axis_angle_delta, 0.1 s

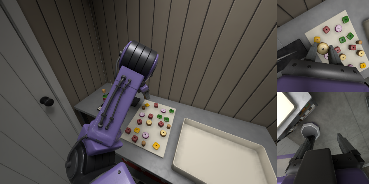R 374 -403 356, 0 0 -100, 0 -100 0, 94. L 495 529 144, 38 -6 -92, -18 -98 -1, 38. Base. Head 55 36. Camera 100 71 620, 46 66 -59, 82 -58 0

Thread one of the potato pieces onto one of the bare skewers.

right position: 0.0 0.0 0.0
left position: -2.9 6.4 5.6; rotation: -0.22 0.18 -0.96 1.1; gripper: 3.6
head: -0.1 0.0
